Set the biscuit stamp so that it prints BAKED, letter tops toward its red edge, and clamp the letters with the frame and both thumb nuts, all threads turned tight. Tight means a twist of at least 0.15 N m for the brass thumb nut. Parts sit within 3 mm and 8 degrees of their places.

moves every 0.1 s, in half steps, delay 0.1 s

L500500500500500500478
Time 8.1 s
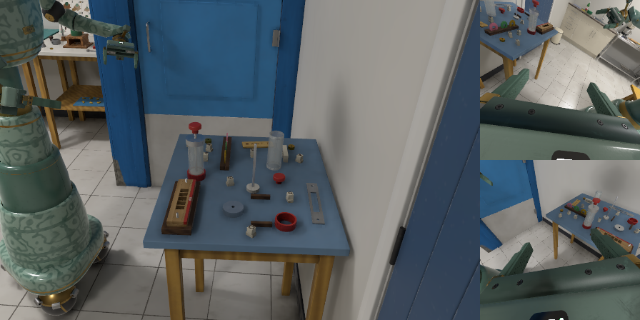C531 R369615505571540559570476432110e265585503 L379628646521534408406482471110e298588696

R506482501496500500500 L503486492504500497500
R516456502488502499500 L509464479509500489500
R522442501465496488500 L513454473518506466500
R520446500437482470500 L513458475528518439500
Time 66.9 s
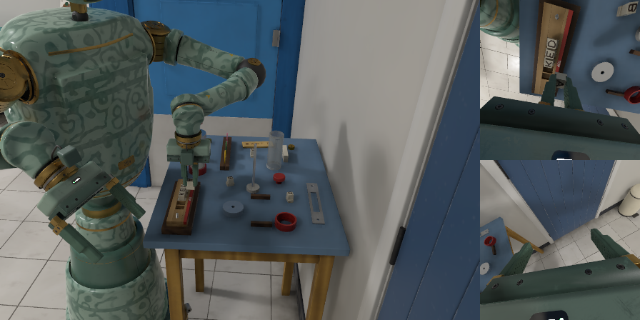C531 R450620376572564473464500407110e340593377 L465661475500600500600500499016e507599534

L484520496
L494508499
L498502500
hold
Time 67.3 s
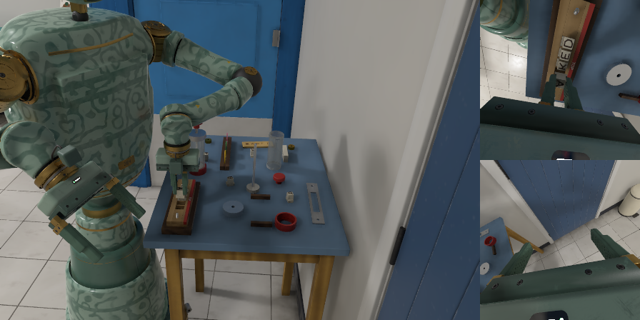C531 R450620376572564473464500407110e340593377 L460665474500600499600500499016e505603530

hold
L502502500
L500506500e498512504
L500514500
L500520500
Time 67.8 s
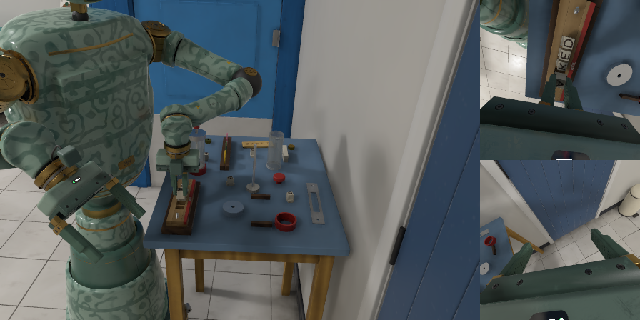C531 R450620376572564473464500407110e340593377 L460666474500600499600500499016e505604530

L500520502
L500516502
L500512500
L500510500
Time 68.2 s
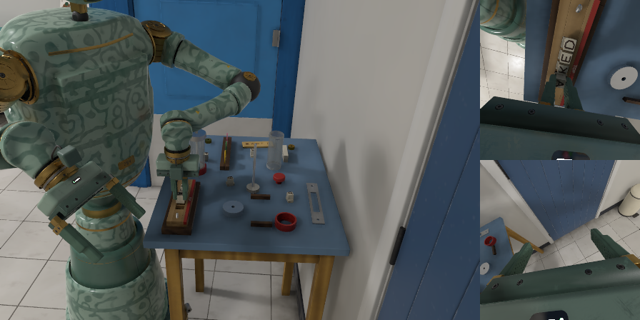C531 R450620376572564473464500407110e340593377 L460670474500600499600500499016e504608531

L498510500
L500510500
L500510500
L500510500
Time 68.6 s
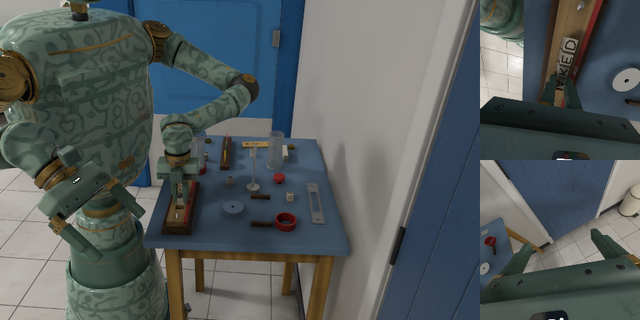C531 R450620376572564473464500407110e340593377 L460673474500600499600500499016e503609531

hold
hold
L500502502500500500514
hold
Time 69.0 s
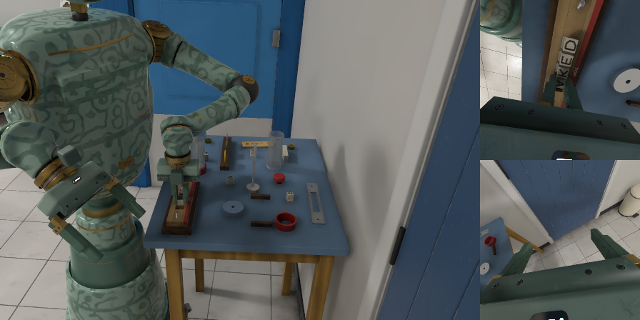C531 R450620376572564473464500407110e340593377 L460673474500600499600500499016e503610531

hold
hold
L500494500
L501474504
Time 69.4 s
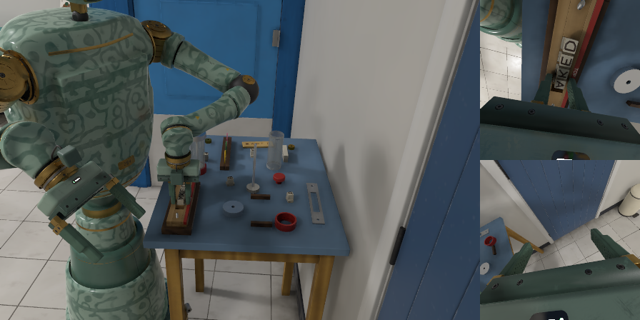C531 R450620376572564473464500407110e340593377 L460674474500600499600500499030e503610531

L509450511
L530446534500498500500
L551458559500492500500
L565474577500484500500e519476605
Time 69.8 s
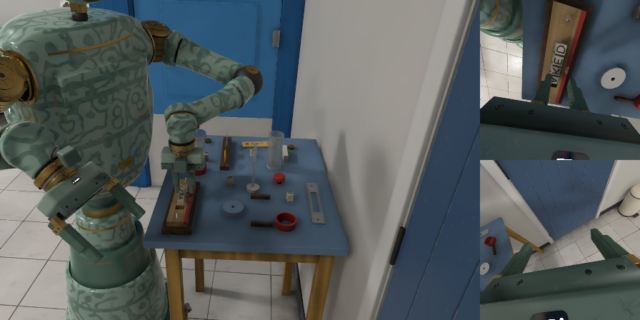C531 R450620376572564473464500407110e340593377 L464665478500600499600500500030e506604535

L568486583502480500500e510484614
L568496583502476500500
L569502581502476500500
L570508581502476500500
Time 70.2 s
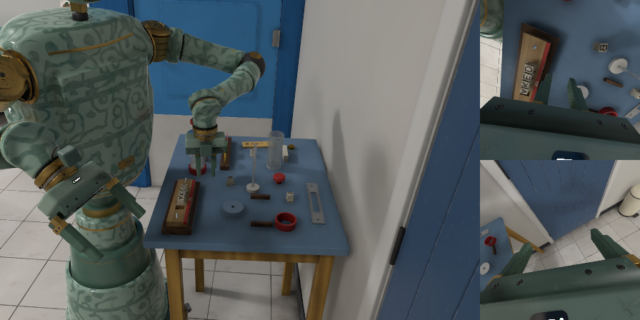C531 R450620376572564473464500407110e340593377 L479662495500600499599500515030e509599557

L569516579500478500500
L558530568500484500500
L546540554502490500500
L528538532
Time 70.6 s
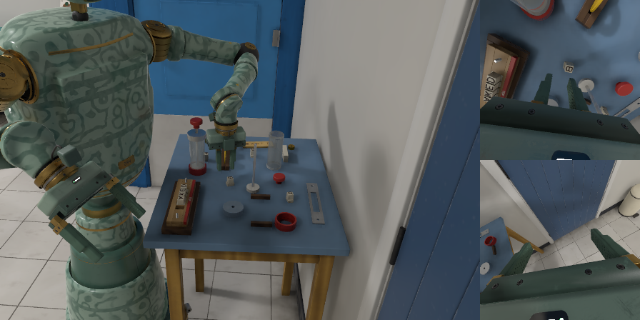C531 R450620376572564473464500407110e340593377 L492667509499600499596501528030e505598578

L512528516
L501516504
hold
L500500500
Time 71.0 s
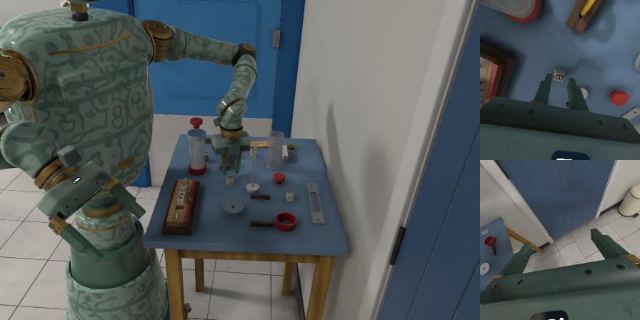C531 R450620376572564473464500407110e340593377 L495672512500600500596500529030e502599582

hold
L500500500
L498512500500498500500
L498526498500494500500
L500532500
L500530500
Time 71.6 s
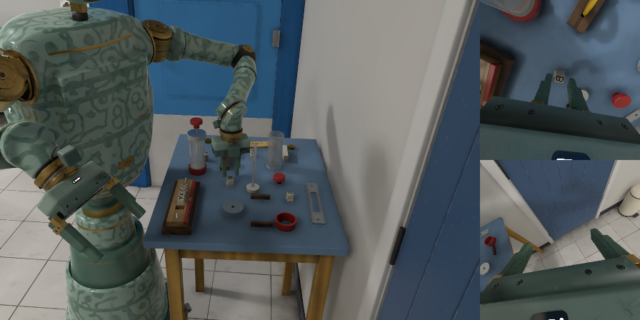C531 R450620376572564473464500407110e340593377 L495675512500600500595500531030e502601582

L498520500
L500510500
L500504500
hold
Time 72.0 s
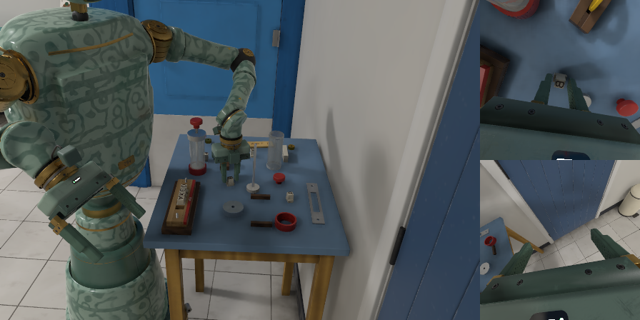C531 R450620376572564473464500407110e340593377 L495679512500600500595500532030e502603581

hold
hold
L498500500498500500470
hold
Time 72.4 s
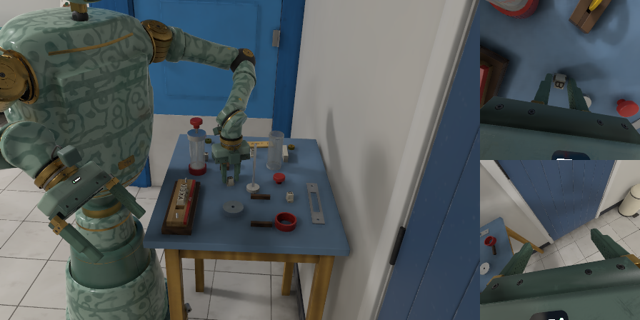C531 R450620376572564473464500407110e340593377 L495680512500600500595500532025e502603581

L500500502500500500500
hold
hold
hold
L498484500
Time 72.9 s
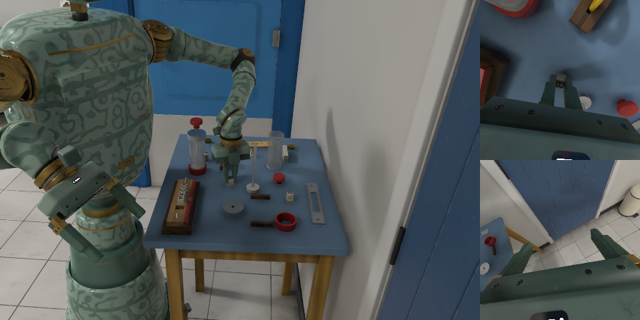C531 R450620376572564473464500407110e340593377 L495680512500600499595500532016e502603581

L498456500
L491430495500514500500
L479418487500538500500
L470426482500564500500
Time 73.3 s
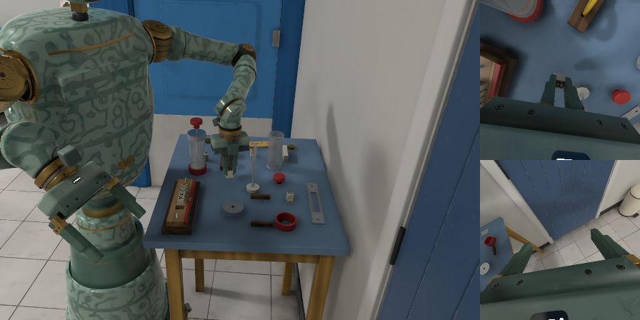C531 R450620376572564473464500407110e340593377 L493668511500600499598500520016e503598582

L466446480502584500500
L464470479502594500500
L462482479500596500500
L461490477500596500500
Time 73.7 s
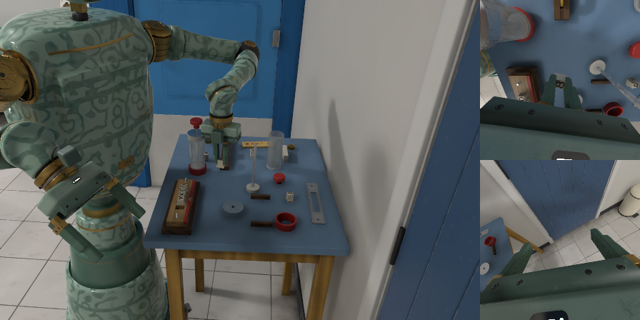C531 R450620376572564473464500407110e340593377 L485659507500600500591500458016e506596576

L459494475500596500500
L461498475500596500500
L461500473500598500500
L463500471500598500500
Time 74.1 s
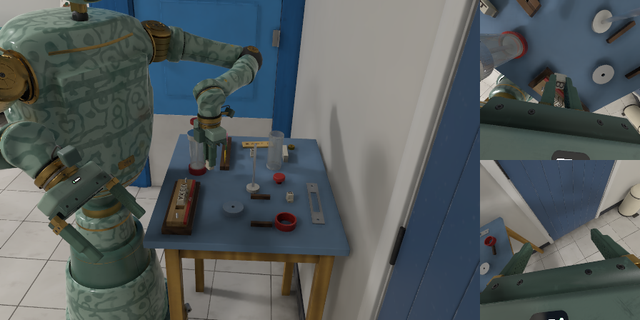C531 R450620376572564473464500407110e340593377 L478659503500600500550500414016e507598570

L466500468500598500500
L468498466498596500500
L470498464498598500500
L472498462500596498500e498522447
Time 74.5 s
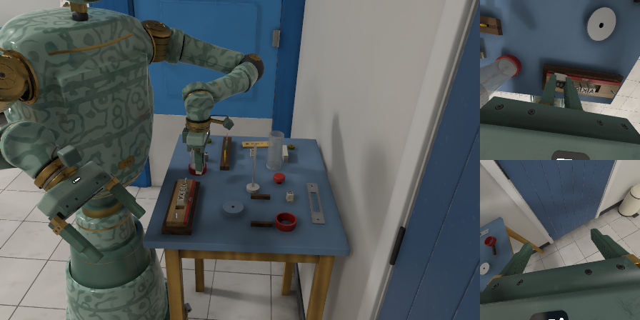C531 R450620376572564473464500407110e340593377 L471659496500600499482499402016e508602559

L475500461500598498500
L477500459500598500500
L481498457500596500500
L484500454500596500500
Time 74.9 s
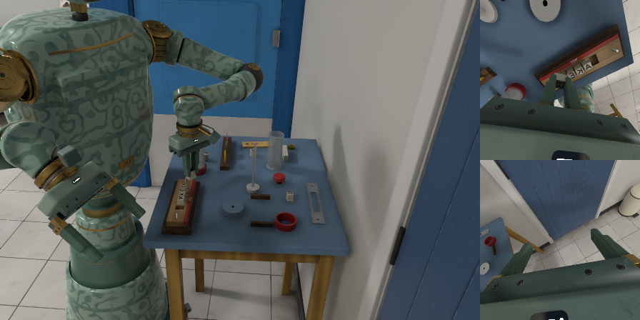C531 R450620376572564473464500407110e340593377 L466659487500600500423500436016e507606548

L482502447498598500500e483526445
L482508437498584500500e477534441
L479518429498556500500e472534434
L481528439500528500500e471532444
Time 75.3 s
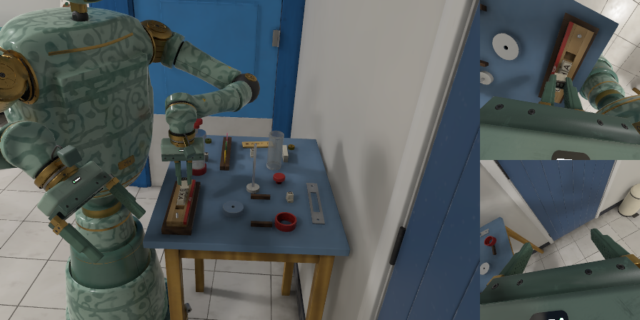C531 R450620376572564473464500407110e340593377 L462661474499600500400499497016e503612533

L489528462
L496520485498502500500
hold
L500502502
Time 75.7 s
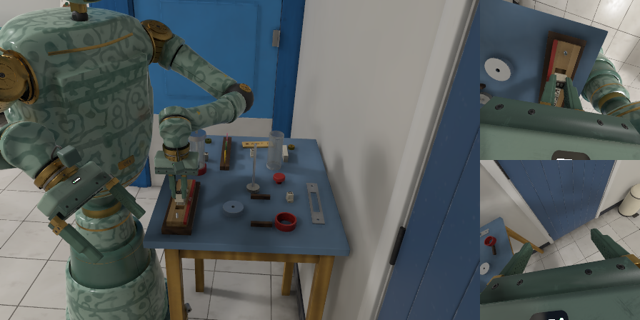C531 R450620376572564473464500407110e340593377 L460665469499600500400499502016e500616529

hold
hold
L500502500
L500506500
L498514500
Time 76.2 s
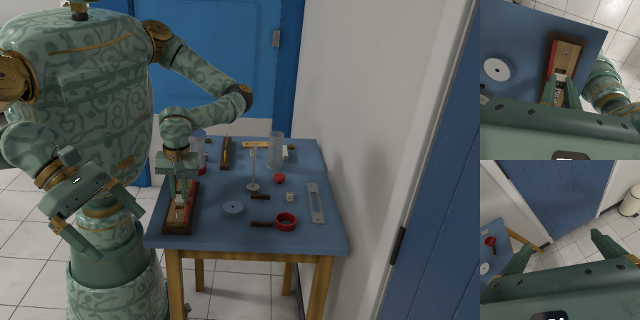C531 R450620376572564473464500407110e340593377 L460665469500600499400500502016e499616530

L498520500
L498520500
L500516500
L500512500
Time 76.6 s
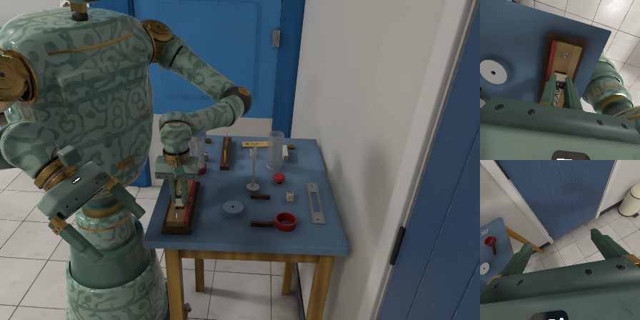C531 R450620376572564473464500407110e340593377 L460669469500600499400500502016e498619530

L500512502
L500510502
L500510500
L500510500
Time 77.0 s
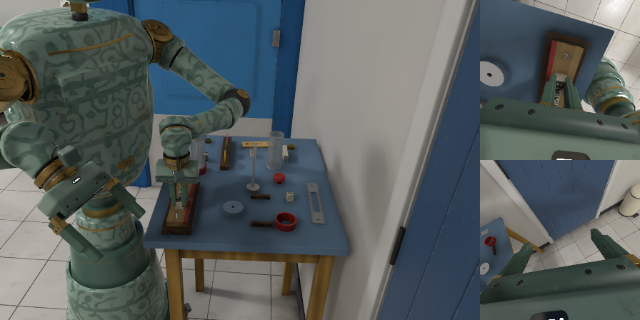C531 R450620376572564473464500407110e340593377 L460672469499600499400499502016e497621531

L500510500
hold
L498502502
hold
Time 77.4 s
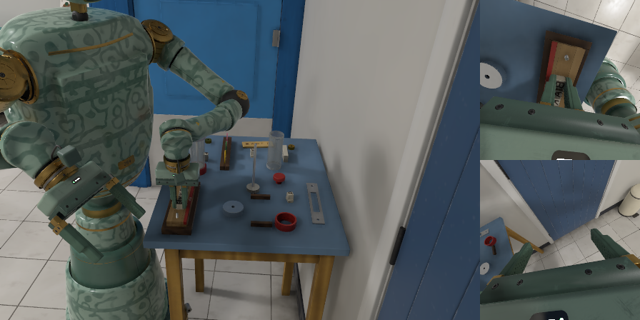C531 R450620376572564473464500407110e340593377 L460673468500600499400500502016e497622531

hold
L500502502500500500540
L500502502500500500540
L500502500500500500540
L500500500500500500513
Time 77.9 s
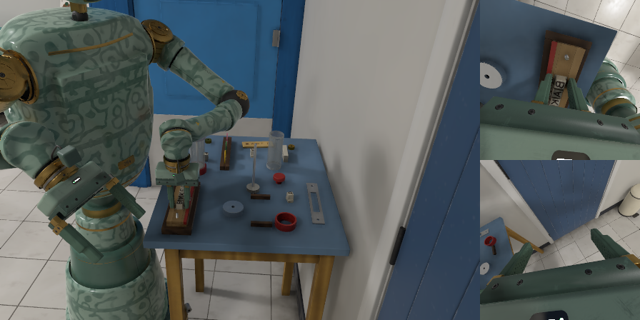C531 R450620376572564473464500407110e340593377 L460674469500600499400500502056e497622531

hold
hold
L502482500
L506454503
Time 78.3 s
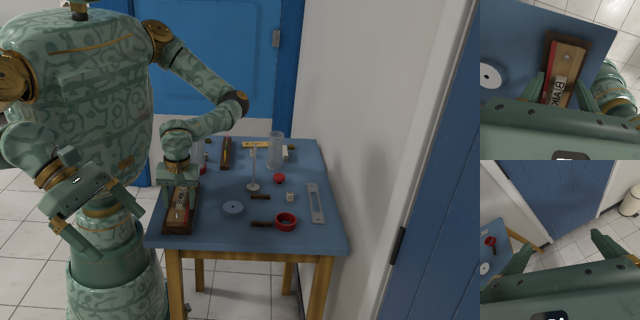C531 R450620376572564473464500407110e340593377 L460674469500600499400500502058e497622531

L525434507500498500500
L559432515500496500500
L588446521502478500500e533456546
L604462525502450500500
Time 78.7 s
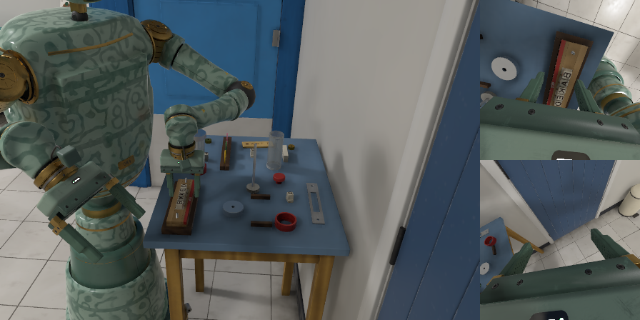C531 R450620376572564473464500407110e340593377 L466662470500600499400500500058e502613533

L602476525500426500500
L592486522500410500500
L586492521500400500500
L582494520500400500500
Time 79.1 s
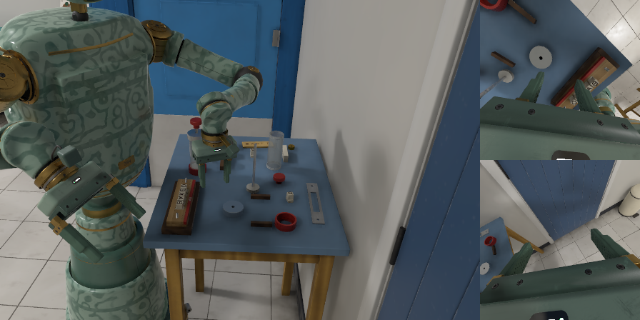C531 R450620376572564473464500407110e340593377 L486657474499600499411499454058e507606544

L584494521500400498500
L582496520500400500500
L584498521500400500500
L584500521500398500500
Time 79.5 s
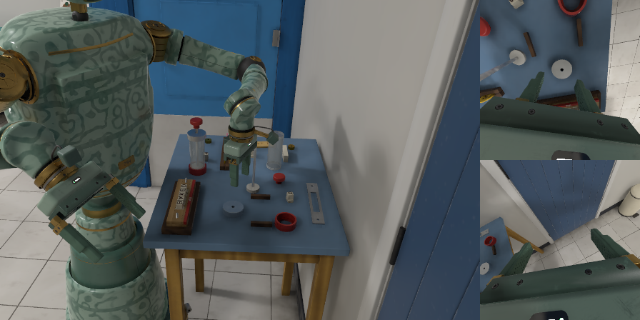C531 R450620376572564473464500407110e340593377 L504656478500600499464499407058e509600551

L584502521500398498500
L582504520500400498500
L582506520500400498500
L582508518500402500500
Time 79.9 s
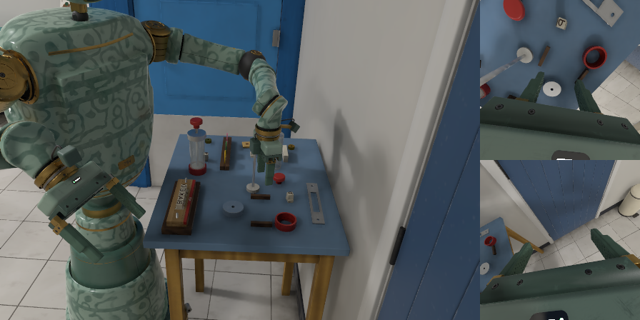C531 R450620376572564473464500407110e340593377 L521656482500600500536500407058e510597554

L582512518500402500500
L582516520500398498500
L584526521500408498500
L590540521500422498500
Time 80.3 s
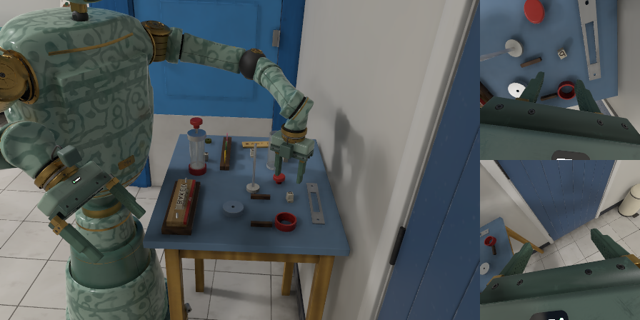C531 R450620376572564473464500407110e340593377 L539659486499600500589501454058e510596552

L584556519500446498500
L569572515500474498500
L541568509
L520552504
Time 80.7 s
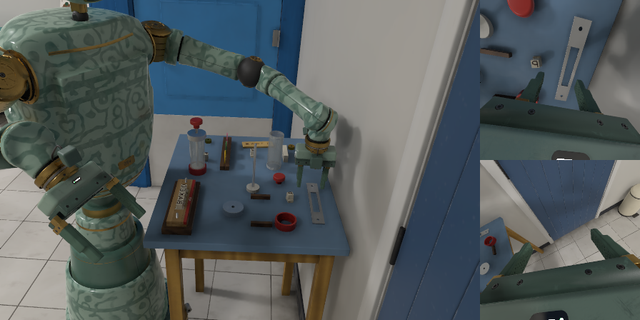C531 R450620376572564473464500407110e340593377 L556670490499600500600501493058e508600542

L506528501
L500514500
hold
hold
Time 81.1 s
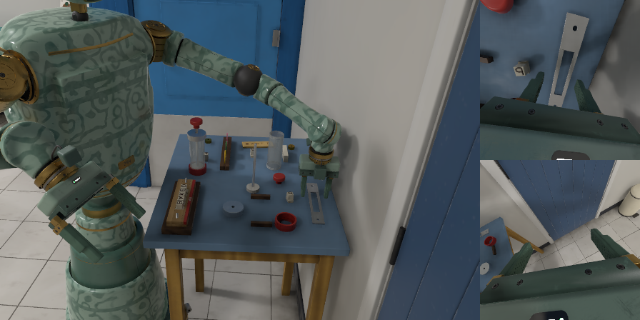C531 R450620376572564473464500407110e340593377 L559677490500600500600500493058e507604537

hold
L500510500500498500500
L500520500500496500500
L500526500
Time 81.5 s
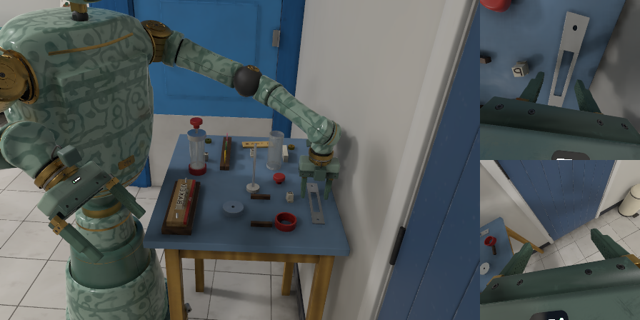C531 R450620376572564473464500407110e340593377 L559679490500600500600500494058e506604537

L498524500
L498518500
L500512500
hold
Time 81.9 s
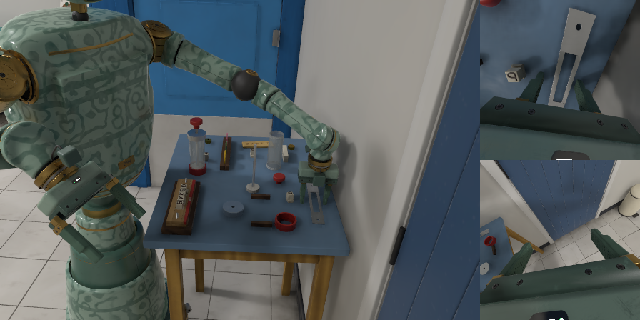C531 R450620376572564473464500407110e340593377 L559683490500600500600500495058e505607533

hold
hold
L500504500500500500460
L500504500500500500460
L500504500500500500460
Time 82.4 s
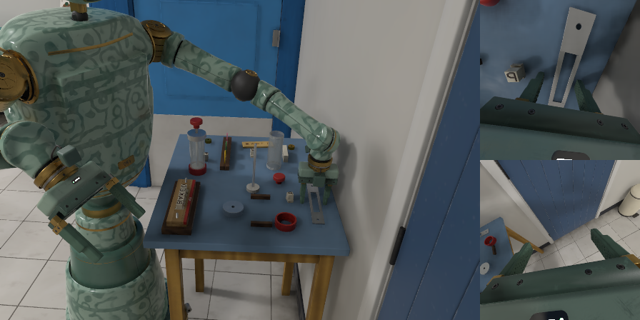C531 R450620376572564473464500407110e340593377 L559683490500600500600500495055e505607533

L500504502500500500490
L500504502500500500490
L500504502500500500490
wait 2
L498488502
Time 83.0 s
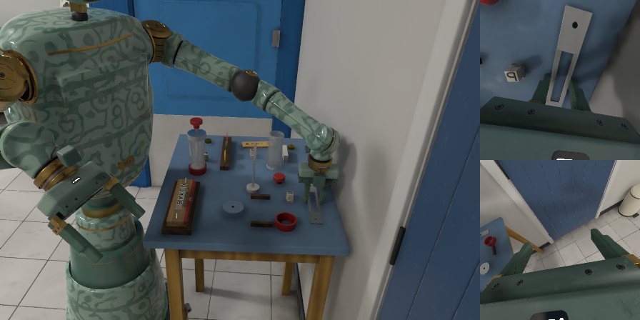C531 R450620376572564473464500407110e340593377 L559683490500600500600500495034e505607533

L496458501
L484426498500502500500
L462406495500508500500
L438408494500528500500
